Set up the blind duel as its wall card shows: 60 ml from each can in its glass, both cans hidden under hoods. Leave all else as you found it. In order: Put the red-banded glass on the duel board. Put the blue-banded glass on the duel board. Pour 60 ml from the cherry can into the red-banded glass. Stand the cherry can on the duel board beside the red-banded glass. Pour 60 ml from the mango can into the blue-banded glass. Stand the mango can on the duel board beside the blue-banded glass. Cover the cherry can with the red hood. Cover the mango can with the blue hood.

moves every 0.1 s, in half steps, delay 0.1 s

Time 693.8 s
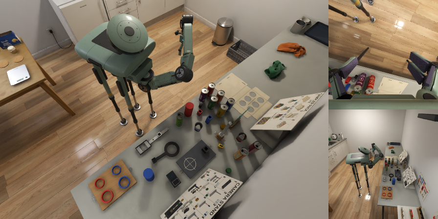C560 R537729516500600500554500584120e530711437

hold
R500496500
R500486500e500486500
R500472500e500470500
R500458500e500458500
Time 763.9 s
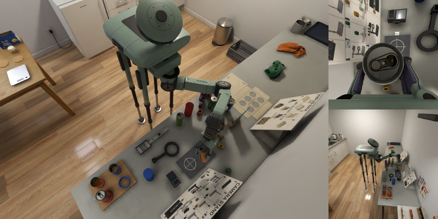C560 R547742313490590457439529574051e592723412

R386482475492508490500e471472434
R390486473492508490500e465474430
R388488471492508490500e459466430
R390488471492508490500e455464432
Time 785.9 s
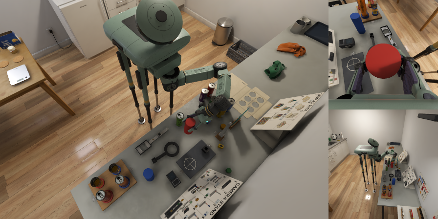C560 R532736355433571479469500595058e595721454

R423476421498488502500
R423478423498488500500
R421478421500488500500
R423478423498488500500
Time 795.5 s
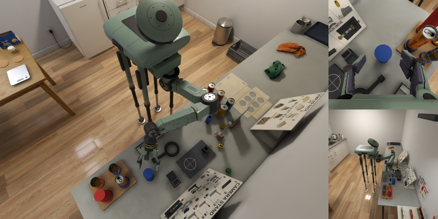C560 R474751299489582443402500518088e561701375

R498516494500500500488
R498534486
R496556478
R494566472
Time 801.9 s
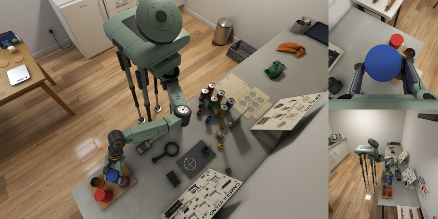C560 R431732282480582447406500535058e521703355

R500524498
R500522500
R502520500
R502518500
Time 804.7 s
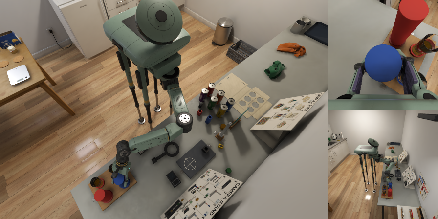C560 R431765282480582446406500535059e526719352

R500500500
hold
hold
hold
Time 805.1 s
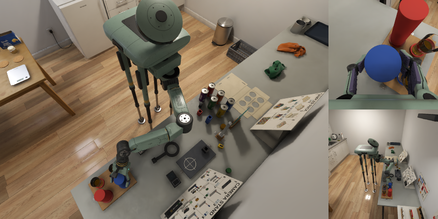C560 R431766282480582446406500535079e526719352

hold
hold
hold
R502486506
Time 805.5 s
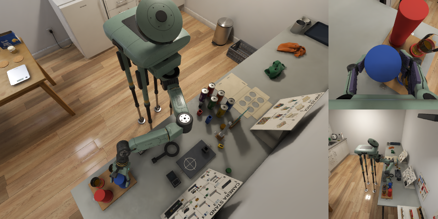C560 R431765282480582446406500535079e526719352

R506470512
R508450520
R510438528500500500540
R514432538500500500540
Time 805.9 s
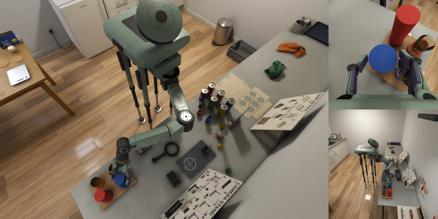C560 R433756286480582446406500535079e528714354

R520434550500500500540
R525438562500500500538
R527440572
R529444576
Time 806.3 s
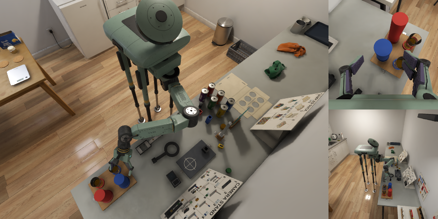C560 R437745296480582446406500535102e533708357

R529446576
R527452568
R522460556
R514472538e514490510
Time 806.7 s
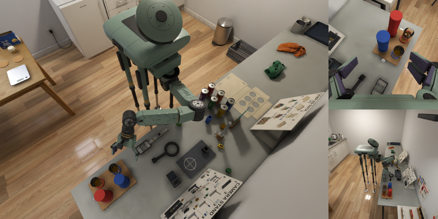C560 R443733312480581446406500535120e542699364

R510482524
R506494512
hold
hold
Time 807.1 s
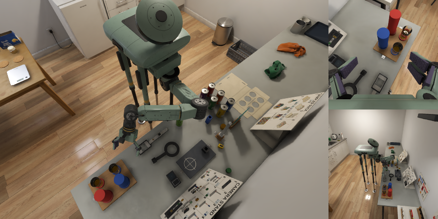C560 R444730316480582446406500535120e544699364

hold
hold
hold
hold
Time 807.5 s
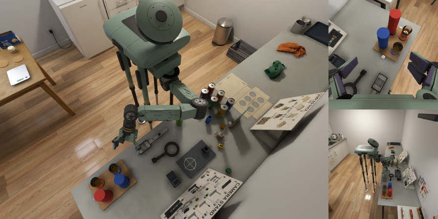C560 R444731316480582446406500535120e544699364

hold
hold
hold
hold
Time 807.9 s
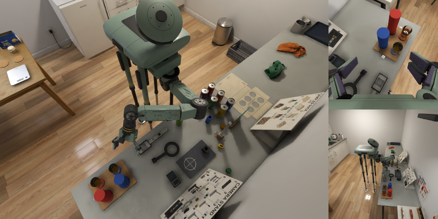C560 R444731316480582446406500535120e544699364

hold
hold
hold
hold
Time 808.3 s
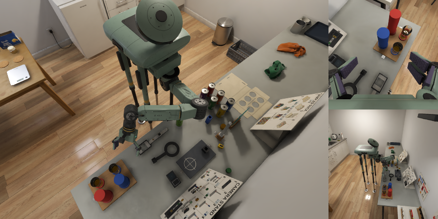C560 R444731316480582446406500535120e544699364

hold
hold
hold
hold
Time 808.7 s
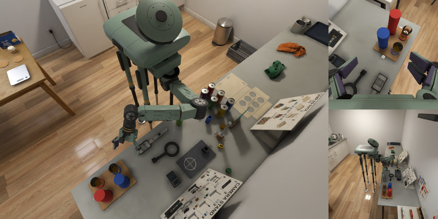C560 R444731316480582446406500535120e544699364

done
